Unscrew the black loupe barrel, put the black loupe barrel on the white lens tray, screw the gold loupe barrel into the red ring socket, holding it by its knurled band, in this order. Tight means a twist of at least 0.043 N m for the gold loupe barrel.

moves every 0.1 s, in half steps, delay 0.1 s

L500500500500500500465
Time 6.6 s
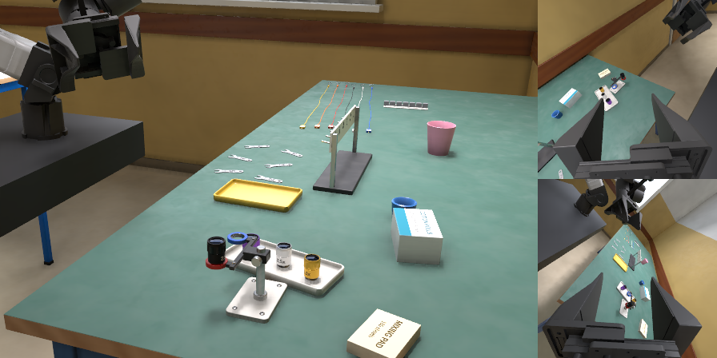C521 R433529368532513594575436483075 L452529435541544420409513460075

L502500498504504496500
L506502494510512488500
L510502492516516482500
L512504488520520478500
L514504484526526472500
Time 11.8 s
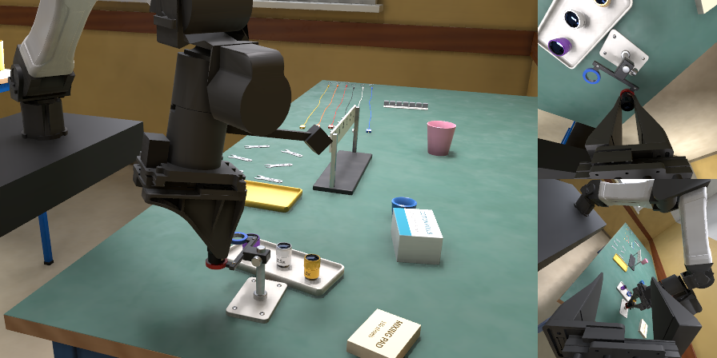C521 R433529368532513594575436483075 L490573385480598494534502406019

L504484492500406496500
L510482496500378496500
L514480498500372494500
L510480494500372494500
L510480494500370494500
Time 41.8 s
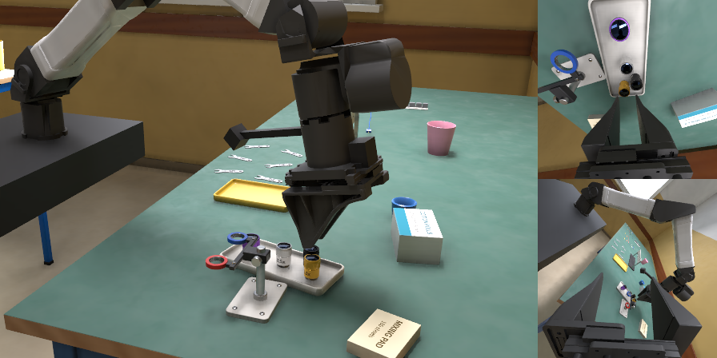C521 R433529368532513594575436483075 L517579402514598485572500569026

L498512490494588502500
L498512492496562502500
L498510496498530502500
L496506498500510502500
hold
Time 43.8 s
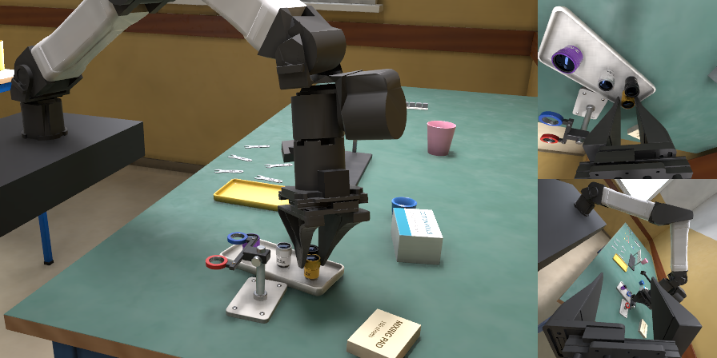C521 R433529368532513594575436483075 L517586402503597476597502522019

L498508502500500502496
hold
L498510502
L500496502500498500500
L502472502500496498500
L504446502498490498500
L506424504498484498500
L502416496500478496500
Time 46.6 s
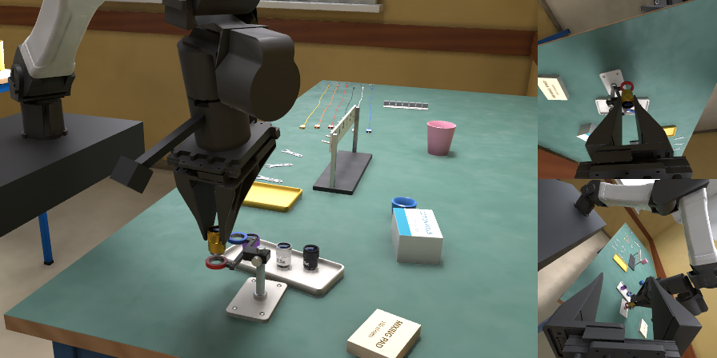C521 R433529368532513594575436483075 L489569386508596525413495549019

hold
L496510498
L498512498
L498514498
L496516498
L498514500
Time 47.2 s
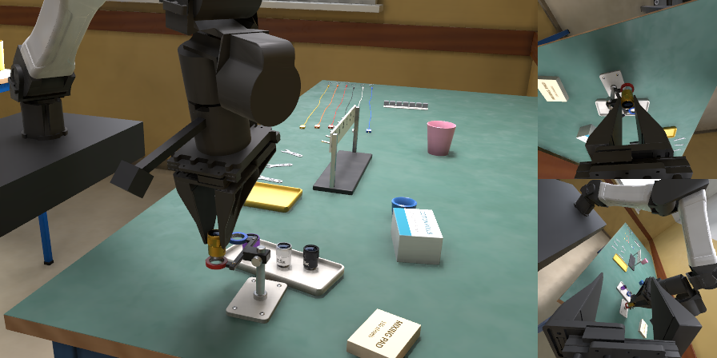C521 R433529368532513594575436483075 L488570386508597525413495550019

L498514500
L496514496
L496514498
L500512500
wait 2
L500504498498538500500
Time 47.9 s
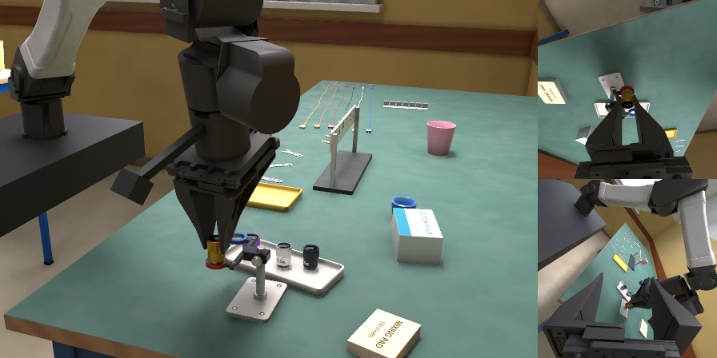C521 R433529368532513594575436483075 L489571386508596525413494549019

L502498498496576498500
L504498498494600500500
L504498498494610500500
L502498498494618500500
L504498498494618500500
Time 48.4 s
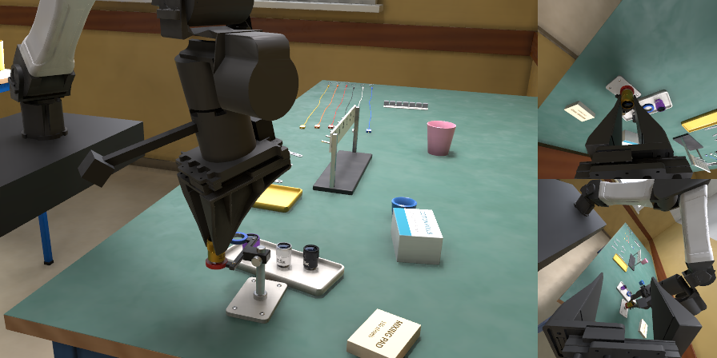C521 R433529368532513594575436483075 L489571386521597511466497594019

L504498498496616500500
L506498498496616500500
L506498498494616500500
L504498498494618500500
L502504498496616502500
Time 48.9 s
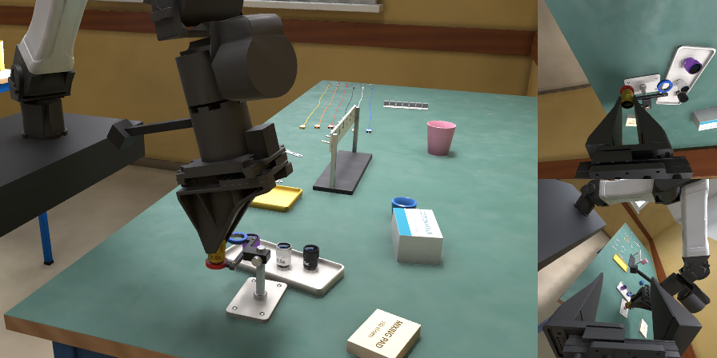C521 R433529368532513594575436483075 L490571386518597486562500579019

L500508498498614502500
L500508498498616502500
L502508500496616504500
L500508498496618504500
L498506498496616502500
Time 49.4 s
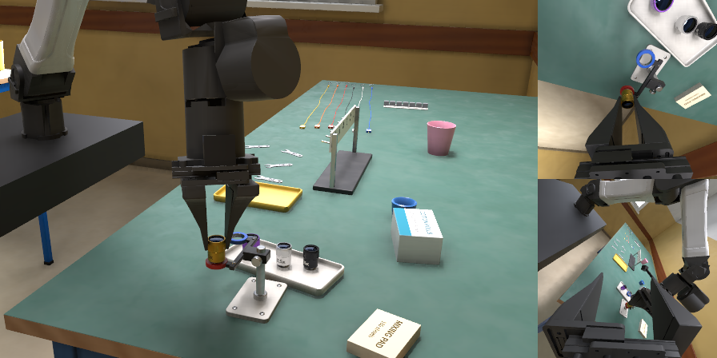C521 R433529368532513594575436483075 L490572386498597476600502501019

L498506498496616502500
L502506500496612504500
L500506500496602504500
L500506500498588502500
L500506500498554500500
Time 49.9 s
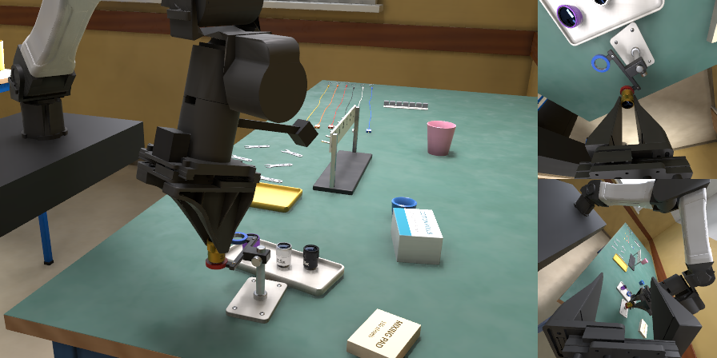C521 R433529368532513594575436483075 L489572385475596488551502414019

hold
hold
hold
L502508502502502500511
hold
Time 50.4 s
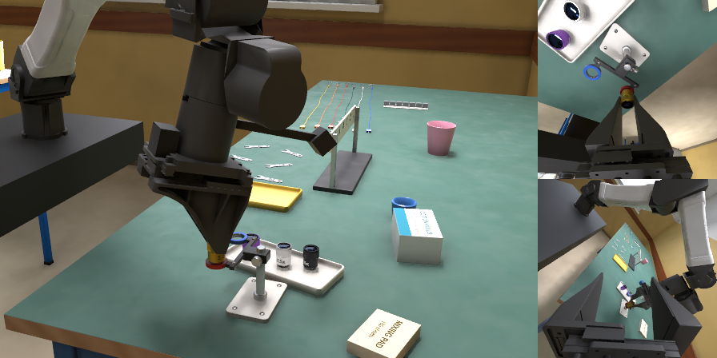C521 R433529368532513594575436483075 L489571385473596491537502407021

L504506500500500500500
hold
L502500498500482498500
L500492496502448494500
L502488498504416494500
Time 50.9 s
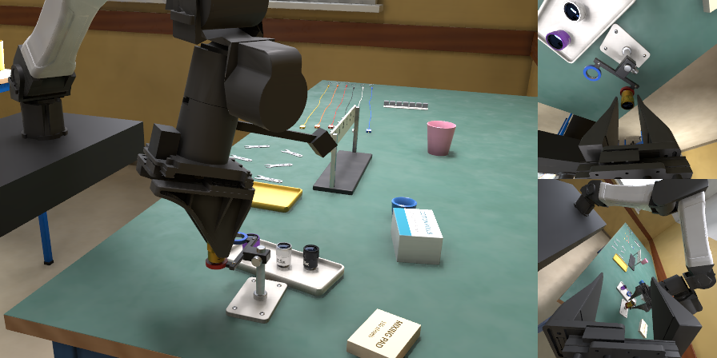C521 R433529368532513594575436483075 L489572385474596489545502410030

L502488498504398494500
L504492496504388494500
L502494498504386494500
L502498498506386496500
L502502502506384498500
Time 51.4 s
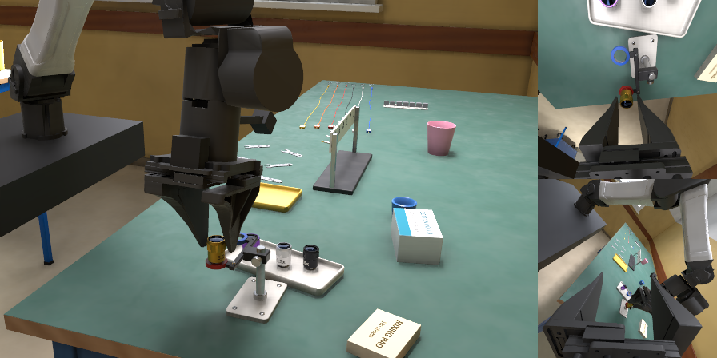C521 R433529368532513594575436483075 L490571385494598479598502480030

L504504504508384500500
L498504504508384500500
L500504506508382500500
L502504506508384500500
L502504504506386500500
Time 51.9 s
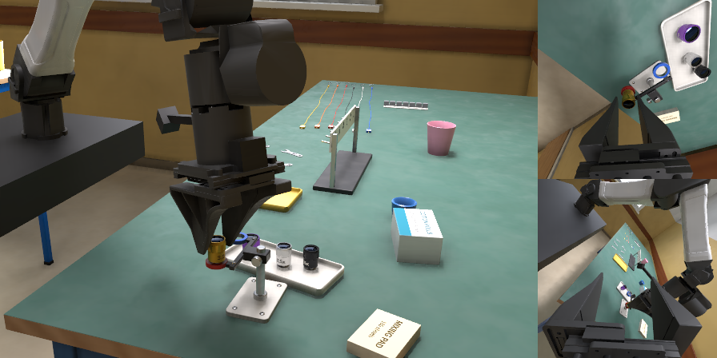C521 R433529368532513594575436483075 L490572386511599489570500572030

L500504504506384500500
L500504502506382500500
L500504502506382498500
L500502502506384498500
L498502502504384498500
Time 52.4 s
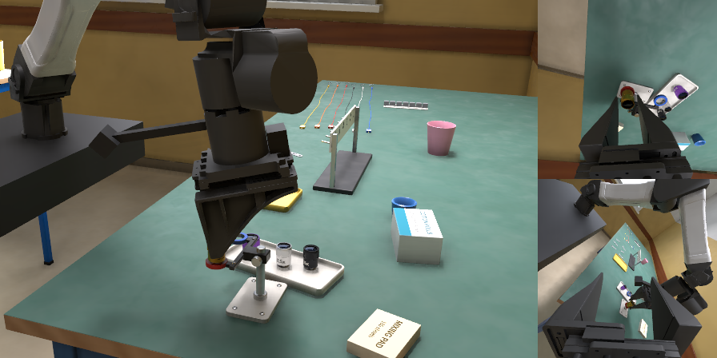C521 R433529368532513594575436483075 L489572386514599505488497599030

L498502500504386498500
L496502498504388500500
L498500500504412500500
L500500500502450500500
hold
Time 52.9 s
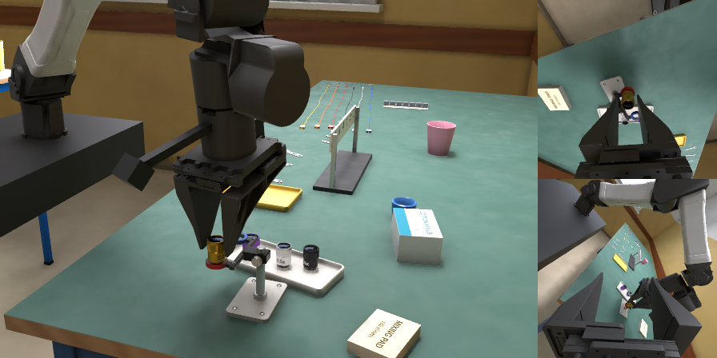C521 R433529368532513594575436483075 L488572386503598517412495546030

hold
hold
L498502500502500502486
hold
hold
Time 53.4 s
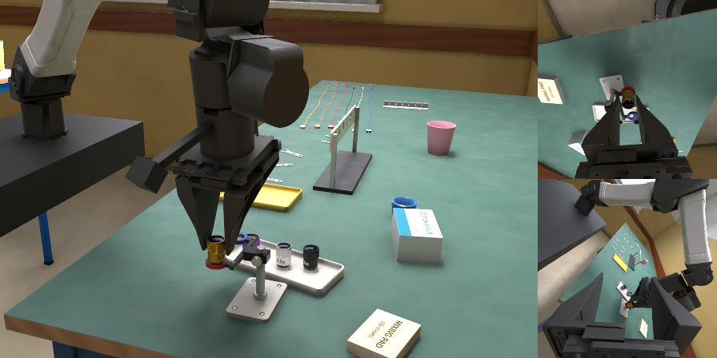C521 R433529368532513594575436483075 L488572386503598518410494544019

hold
L504500498498526500496
L508496500494572498500
L504494500494612498500
L502494496492626500500
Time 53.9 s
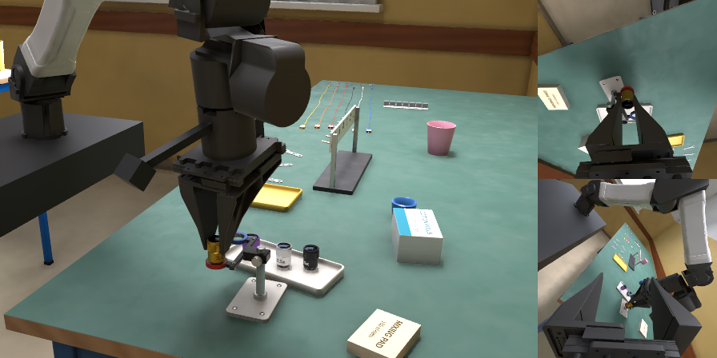C521 R433529368532513594575436483075 L489571386508599515428496569019

L502494498494628500500
L504496498494628500500
L504498498496628500500
L504498496496630500500
L502500496496628500500
